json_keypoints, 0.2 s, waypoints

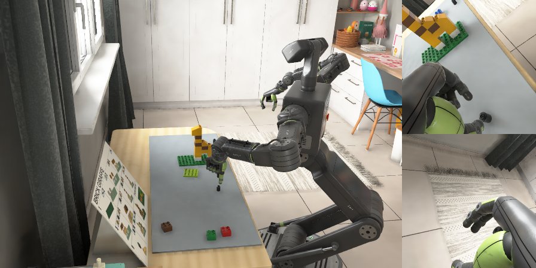R 299 -556 91, 0 2 -100, 97 -24 0, 50, tips 15 14 124, 24 79 125, 6 79 126, -10 40 66, -21 39 60. L 296 312 67, 0 0 -100, -51 86 0, 19, tips 15 -23 124, 15 -71 125, 6 -44 74, -10 -40 66, -21 -39 59. Base. Camera -180 1697 911, 34 -85 -40, -92 -38 1
{"right": {"points": [299.1, -558.5, 210.7, 265.6, -547.5, 90.9, 333.1, -564.4, 90.7], "thumb": [15.2, 14.4, 123.9], "index": [23.7, 78.7, 125.3], "middle": [6.1, 79.3, 125.6], "ring": [-9.9, 40.4, 65.9], "little": [-20.9, 39.0, 59.7]}, "left": {"points": [296.4, 313.0, 187.1, 286.0, 329.4, 67.1, 305.8, 295.6, 67.2], "thumb": [15.2, -23.1, 123.9], "index": [15.2, -70.5, 124.9], "middle": [6.4, -43.8, 74.5], "ring": [-9.9, -40.4, 65.7], "little": [-21.3, -39.1, 59.5]}, "base": [0.0, 0.0, 0.000]}

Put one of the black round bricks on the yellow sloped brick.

{"right": {"points": [299.6, -558.5, 210.6, 266.1, -547.6, 90.8, 333.3, -564.4, 90.5], "thumb": [15.4, 14.5, 123.9], "index": [23.6, 78.9, 125.3], "ring": [-10.0, 40.5, 66.1], "little": [-20.6, 39.0, 59.7]}, "left": {"points": [291.7, 317.4, 167.9, 280.8, 334.9, 48.1, 300.4, 300.7, 47.8], "thumb": [15.3, -22.7, 123.9], "index": [15.0, -70.9, 124.9], "middle": [6.3, -43.8, 74.6], "ring": [-9.9, -40.4, 65.8], "little": [-21.0, -39.1, 59.6]}}
